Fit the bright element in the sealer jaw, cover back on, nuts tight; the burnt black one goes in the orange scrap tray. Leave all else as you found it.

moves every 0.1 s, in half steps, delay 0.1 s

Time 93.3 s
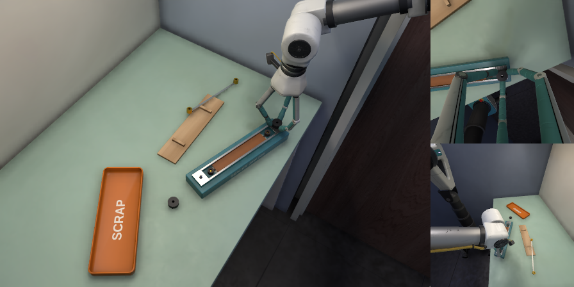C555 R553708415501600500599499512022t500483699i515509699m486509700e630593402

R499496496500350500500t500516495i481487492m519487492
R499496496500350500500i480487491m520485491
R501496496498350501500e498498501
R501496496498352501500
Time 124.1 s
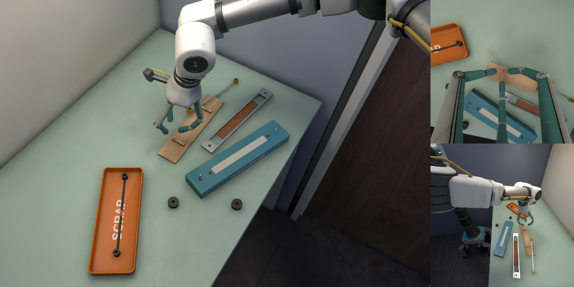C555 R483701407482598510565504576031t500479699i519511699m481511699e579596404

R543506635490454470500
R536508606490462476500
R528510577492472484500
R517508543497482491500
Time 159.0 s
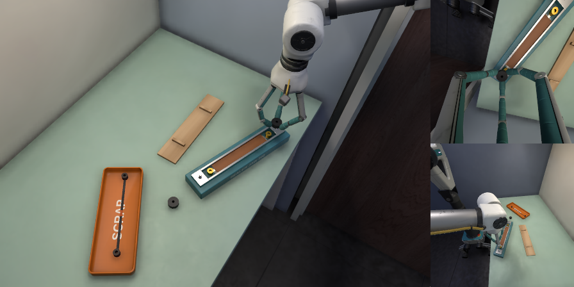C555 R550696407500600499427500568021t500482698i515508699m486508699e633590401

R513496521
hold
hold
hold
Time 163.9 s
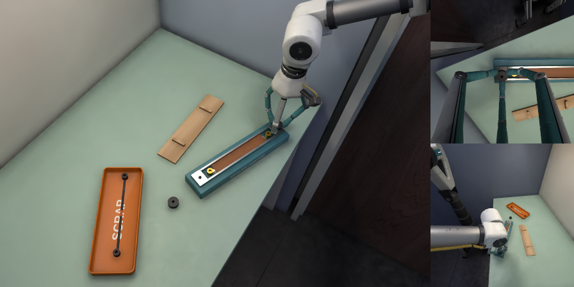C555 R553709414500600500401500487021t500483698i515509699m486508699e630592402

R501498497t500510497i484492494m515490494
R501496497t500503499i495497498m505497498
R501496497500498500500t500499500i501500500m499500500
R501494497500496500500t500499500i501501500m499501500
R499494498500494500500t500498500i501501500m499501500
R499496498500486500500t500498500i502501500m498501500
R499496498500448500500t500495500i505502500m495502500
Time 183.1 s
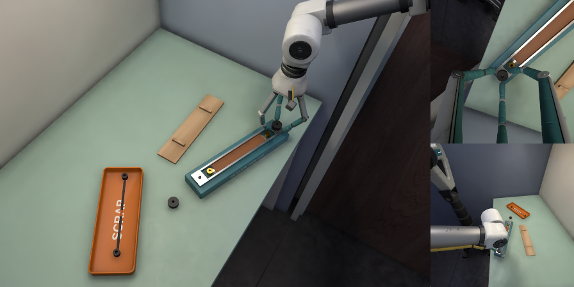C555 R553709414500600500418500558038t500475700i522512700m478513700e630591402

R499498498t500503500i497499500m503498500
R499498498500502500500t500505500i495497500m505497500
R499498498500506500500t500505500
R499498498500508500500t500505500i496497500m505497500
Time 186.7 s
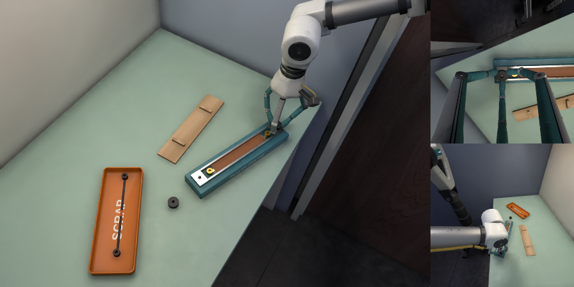C555 R552709414500600500401500489022t500483699i515509699m485509699e630592402

Rt500512496i485490494m513488494
Rt500514496i483489493m515487493
Rt500512496i485490494m513488494
hold
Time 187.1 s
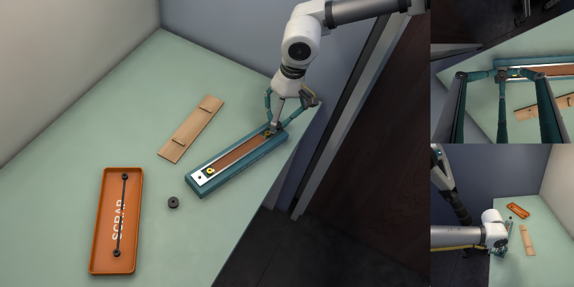C555 R552709414500600500400500491022t500483699i515509699m485508699e629591402

Rt500510497i488492495m511490495
Rt500503499i496497499m504497499
Rt500499500i501500500m499500500
R501494497500498500500t500499500i501501500m499500500
R501494496500496500500t500498500i501501500m498500500
Rt500498500i501501500m498501500
R501496496500486500500t500494500i504502500m495503500
R501496497500446500500
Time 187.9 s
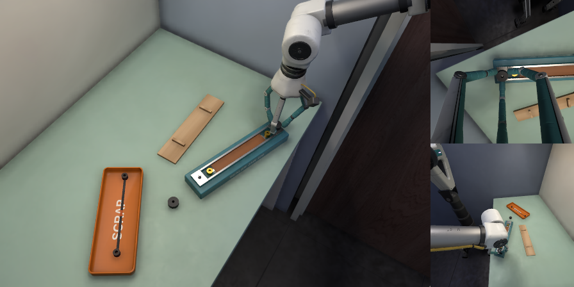C555 R552709414500600500401500490027t500480699i517510700m483510700e629591402

R501496497500402500500i503502500
R501496497500366500500i502501500
R501498497502348499500
R499498498502342499500
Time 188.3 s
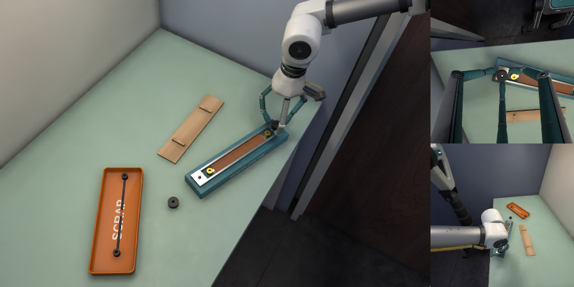C555 R552709414500600500413500451037t500475699i521513700m478513700e629591402

R499498496500340500500
R501496496500338500500e498498501
R501496497500338500500
R501496497500338500500
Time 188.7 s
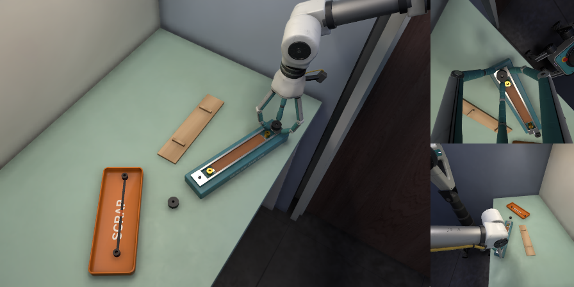C555 R552709414500600500480500402038t500475699i522513700m478513700e629592402

R501498497500338500500
R499498496500338500500
R501498496500336500500
R501496496500336500500e501494502
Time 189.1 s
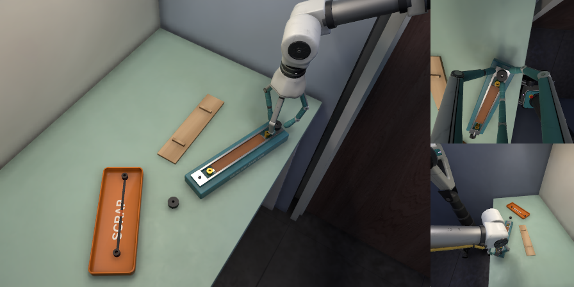C555 R552709414500600500562500421038t500475699i522513700m478513700e629592402

R501496497501338502500
R499496498501338502500
R501498497500338500500
R501496497500338500500
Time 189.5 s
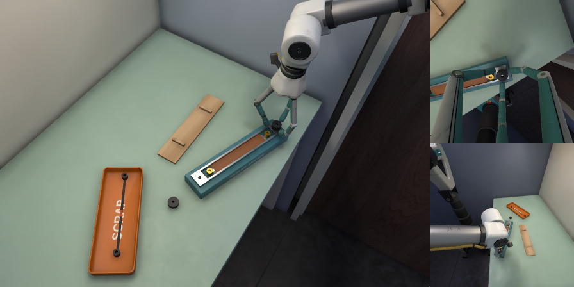C555 R552709414500600500600500497038t500475699i522513700m478513700e629591402

R501496497500338500500
R501496497500338500500e498498501
R501498497500338500500
R499498498500338500500
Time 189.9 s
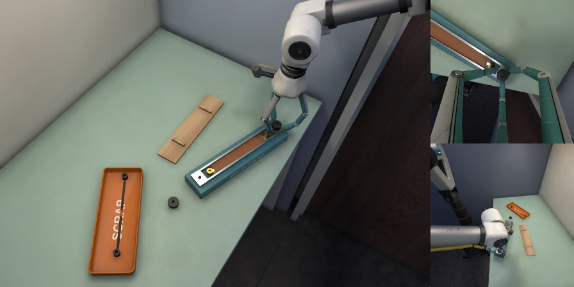C555 R552709414500600500566500575038t500475699i522513700m478513700e629592402

R501498496500338500500
R501498496500336500500
R501496496500340500500
R499496498500352500500e496500501
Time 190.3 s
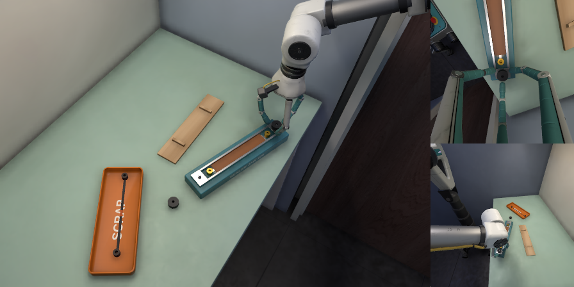C555 R552709414500600500485500599038t500475699i522513700m478513700e629591402

R501498497500372500500
R499498498500412500500
R501498497500450500500
hold
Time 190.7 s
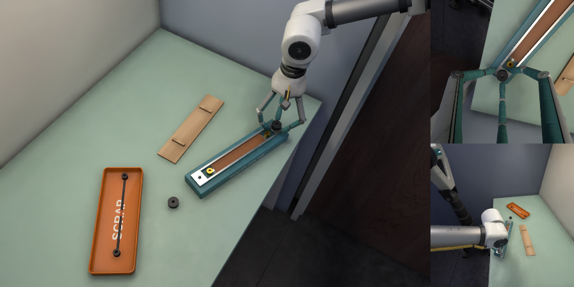C555 R552709414500600500424500565038t500475699i522513700m478513700e629591402

hold
hold
hold
Rt500502501i497498500m503498500
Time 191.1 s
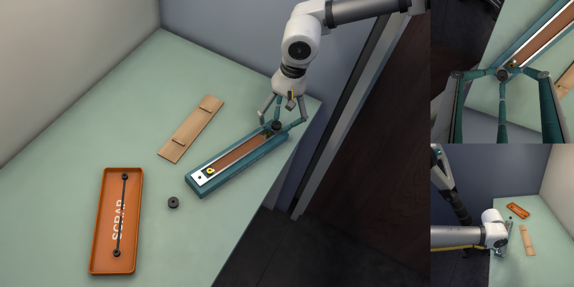C555 R552709414500600500418500557038t500475699i522513700m478513700e629591402

Rt500504501i495497500m505497500
R499496496500502500500t500505500m505497500
R499498496500504500500t500506500i495497500m505497500
R499498496500508500500t500506500i495497500m505497500
R501498497500510500500t500506500i495497500m501499500
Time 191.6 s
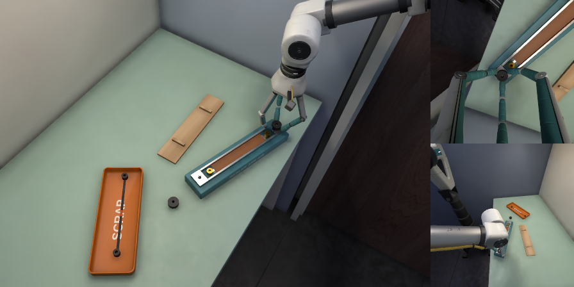C555 R552709414500600500419500558026t500481700i517510700m484510700e629591402

R501498497500510500500t500504498i494497498m506496498
R501498497500518500500t500510496i487493495m514492495
R501498497500554500500t500511496i485492494m515490494
R501496497502596499500m514491494
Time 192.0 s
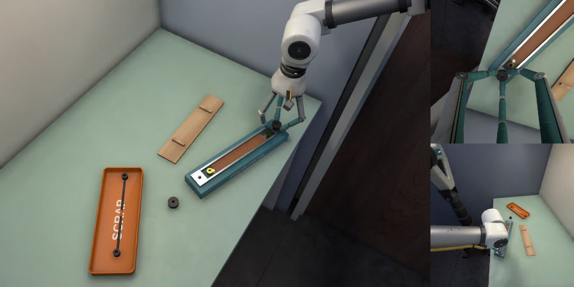C555 R552709414500600500422500563023t500483699i516509700m485509700e629591402

R501496497502630499500e499496503
R501496496500644500500t500511496i485492494
R501496496500652500500m513490495
R501496496500654500500i484492494m513489494
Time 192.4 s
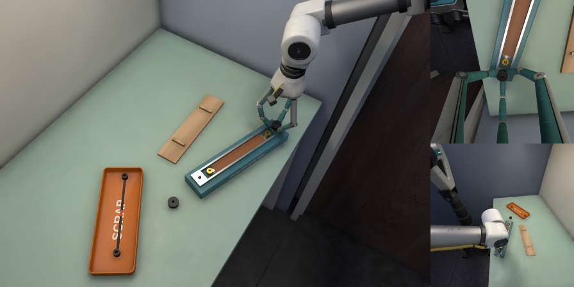C555 R552709414500600500469500595022t500483699i515509700m486510699e629591402

R501496497500654500500m514489494
R501496497500654500500t500513496i482490493m516488493
R501496497500654500500m516487493e500500500
R501496496500654500500t500514495i481489492m517487492
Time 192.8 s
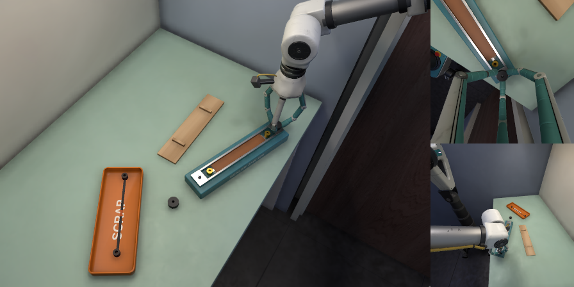C555 R552709414500600500549500587022t500483699i515509700m486509699e629592402

R501496496502654499500t500515495i480489492
R499496496502654499500m518487492
R499496496500654500500
R499496498500654500500e496500501
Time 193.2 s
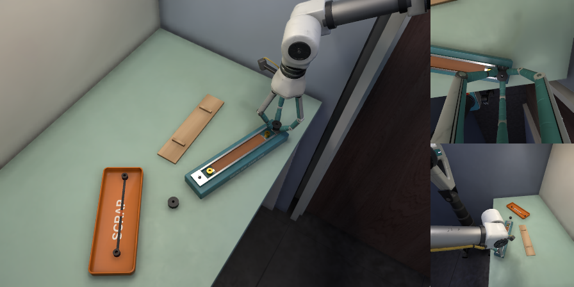C555 R552709414500600500597500523021t500483699i515509700m486509699e629592402

R501496497500654500500
R499496496500654500500
R499496496500654500500
R501496497500654500500t500514495m517486492
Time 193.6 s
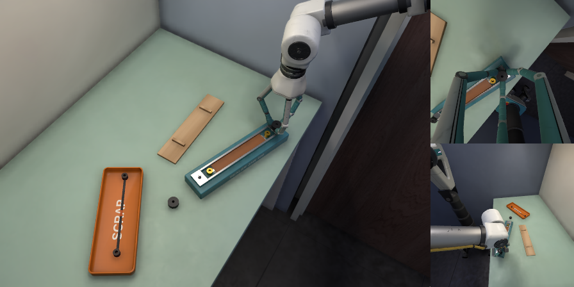C555 R552709414500600500583500444021t500483699i515509700m486509699e629591402

R501496497500654500500e496500501
R499496498502656499500
R499496498502656499500
R501496497500652500500
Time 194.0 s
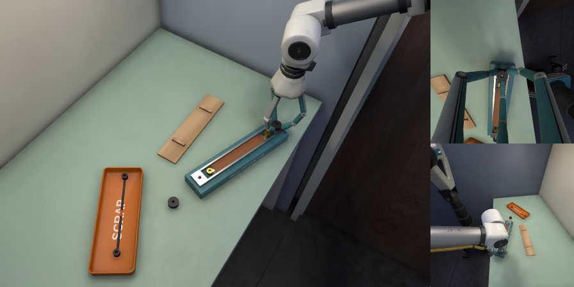C555 R552709414500600500514500401021t500483699i515508700m486509699e629591402

R501496497500640500500i479491492m515484493
R501496497500622500500
R501496497500586500500i477494492m513482493
hold
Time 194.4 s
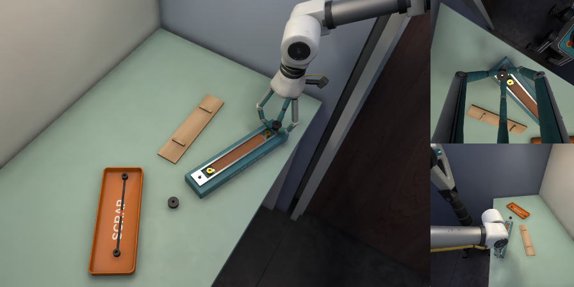C555 R552709414500600500442500419021t500483699i517506700m489511699e629592402

Ri475497491m510480493
hold
Ri475498491m509479493
hold
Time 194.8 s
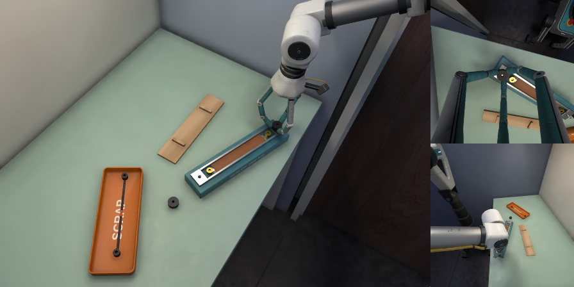C555 R552709414500600500426500432021t500483699i517505699m489511699e629592402

R501496497500506500500i474498491m508478493
R501496497500528500500
R499496498500550500500t501515496i473499492
R499496498502550499500
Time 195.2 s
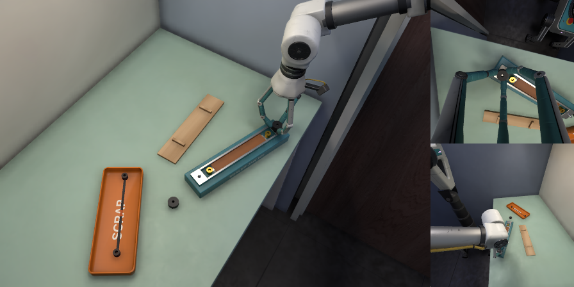C555 R552709414500600500424500435021t500483699i517506699m489511699e629592402

hold
hold
Rt501515495i473499491
hold
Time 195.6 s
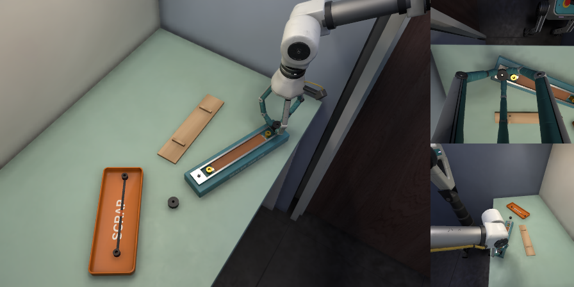C555 R552709414500600500412500452021t500482699i517507699m489511699e629592402

hold
Rt501511497i480499494m509489496
R501496496t500504499i493500498m502494499
Rt500499500i501500500m499500500
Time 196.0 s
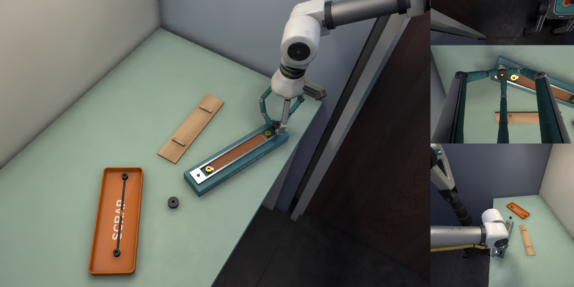C555 R552709414500600500412501452022t500482699i517507699m490512699e629592402

R501494496t500498500i501500500m498500500
Rt500498500i501501500m497500500e501492502
R501492497500500500500t500498500i501501500m497500500
R499472496500498500500t500495500i504503500m493502500
R496452493501490502500t500490500i508506500m488504500
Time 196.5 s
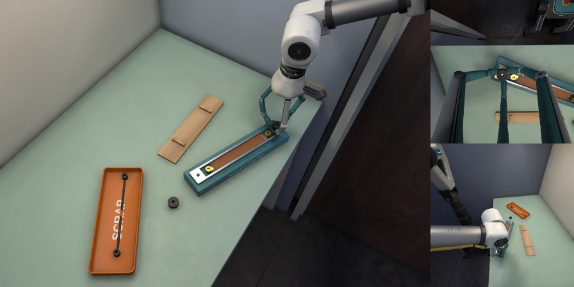C555 R552709414500600500412500453027t500479699i519508700m487512699e629591402

R482446479506464504500t500492500i507506500m489503500
R464452462511432509500i504504500
R444466447518400509500m497500500
R432478436522378509500
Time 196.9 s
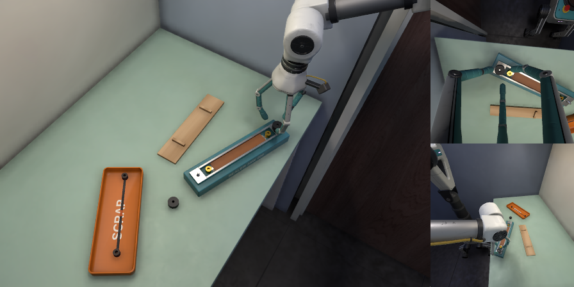C555 R550702412498600502420500440048t500470699i527514700m475516699e631590402

R428486431528366508500
R425488428532362506500e460492511
R425488428534362501500
R423490427537362496500
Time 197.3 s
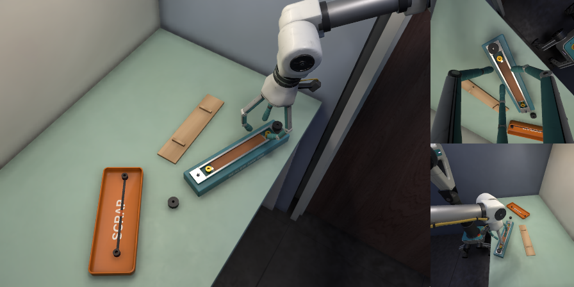C555 R538699403488599511476508403048t500470699i527515700m474515699e627590403

R423492429537362492500
R421494429535362486500e410486515
R421494429534364482500e399480513
R419496430532364477500e383474510
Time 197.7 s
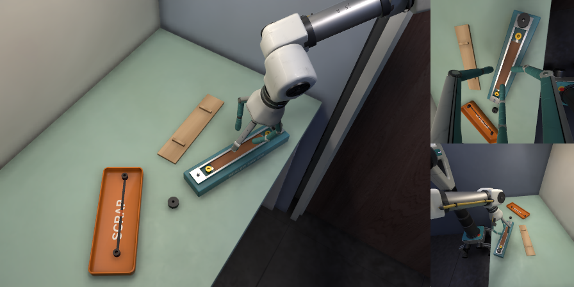C555 R526698393480596519548526416048t500470699i527515700m474515699e615588406

R420498432529364473500e379474503
R420498432526364470500e374474496
R419500434521364468500e373474488
R419500434516364465500
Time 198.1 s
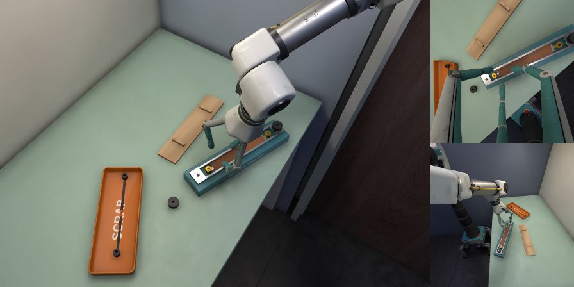C555 R513698382479596519594525475048t500470699i527515700m474515699e595584406

R417504435509362463500
R415502436505360465500
R415504436499360466500
R417504435494360470500e397512465
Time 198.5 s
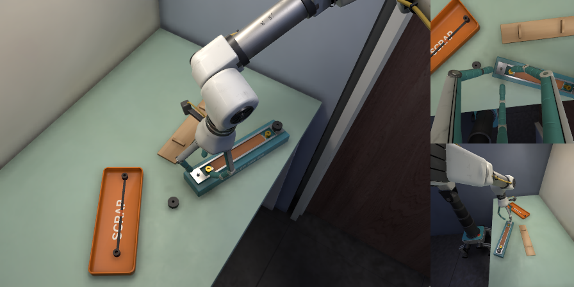C555 R501699372487598513588506547048t500470699i527515700m474515699e575581403

R423506439492368475500
R431508445491382480500
R450522458491410486500
R467530471493440492500
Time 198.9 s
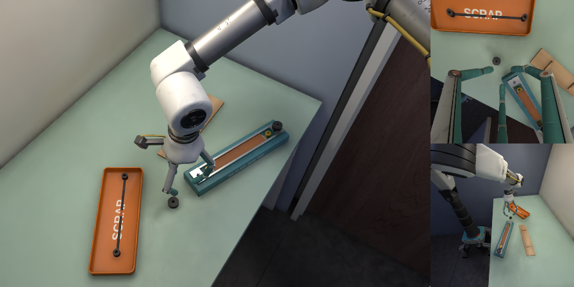C555 R489700362497600504536498593048t500470699i527515700m474515699e559583397

R484528484
hold
R499504496500494500500
hold
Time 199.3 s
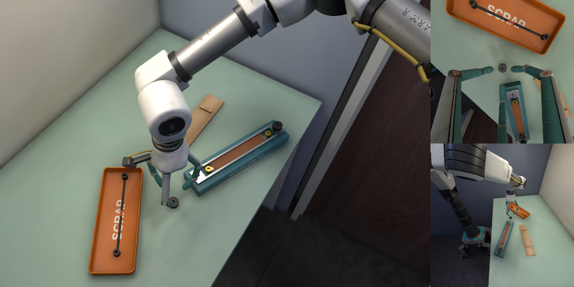C555 R485705359500600500511500599048t500470699i527515700m474515699e554587394

hold
hold
R501516497
R502536499
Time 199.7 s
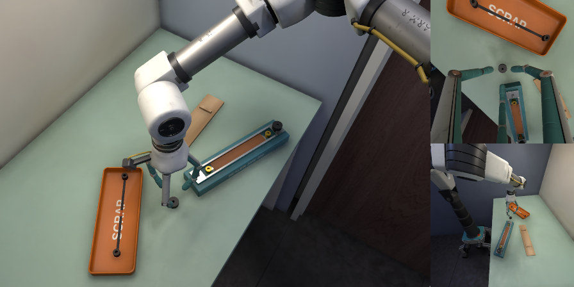C555 R485705359500600500510500600048t500470699i527515700m474515699e553587394

R502554499
R500562500
R501560497
R499552498
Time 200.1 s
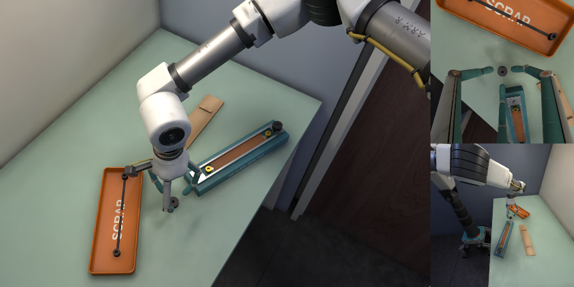C555 R485713359500600500510500600048t500470699i527515700m474515699e552592393

R501534497
hold
hold
R501500497
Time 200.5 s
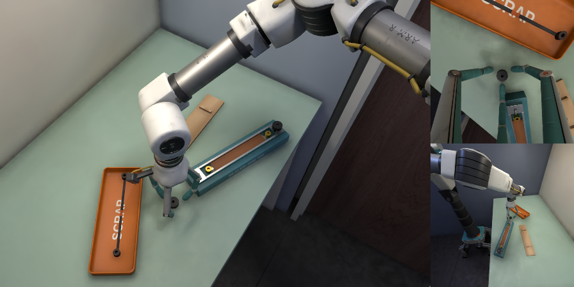C555 R485719359500600500510500600048t500470699i527515700m474515699e551596392

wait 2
Rt500505500i495498500m503498501
hold
Rt500505500i495498500m504498500
Rt500505500i495497500m505497500
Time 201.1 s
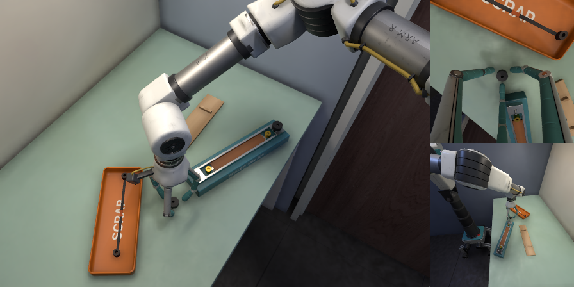C555 R485719359500600500510500600041t500474699i523513700m476514700e551596392

Rt500505500m505497500
Rt500505500i496497500m504497500
Rt500505500i496497500m505497500
Rt500505500i495497500m505497500
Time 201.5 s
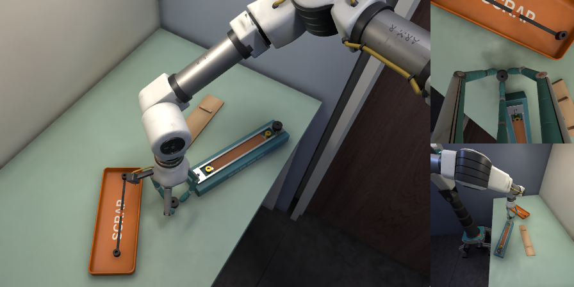C555 R485719359500600500510500600029t500480699i518510700m481511700e551596392

Rt500505500i495498500m505497500
Rt500504499i494497498m506497498
R501498497500498500500t500510496i486492494m513492494
R501494497t500516494i479487491m521488491
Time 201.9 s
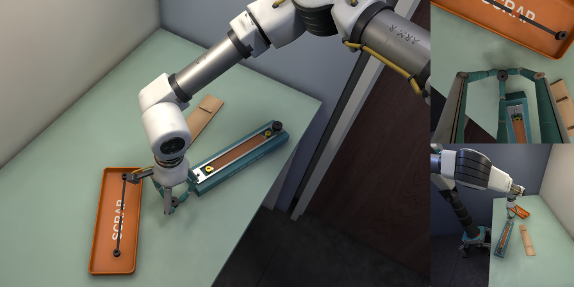C555 R485719359500600500510500600024t500483700i516509700m484509700e551596392

R501476497t500516494i479487491m521488491e503484503
R501448497
R499412498
R502388499500492500500t500514495m520489492
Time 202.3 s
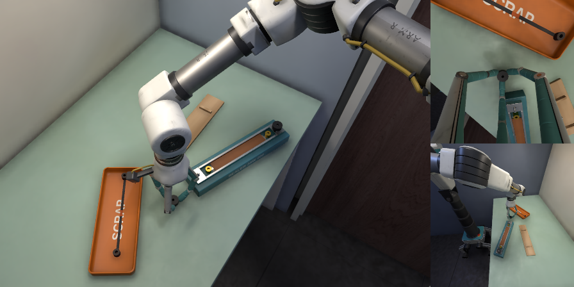C555 R485716359500600500509500600021t500484699i515509700m485508699e551594392

R513388508500462500500
R526408521500428500500
R536438532500396500500
R543464540499376498500
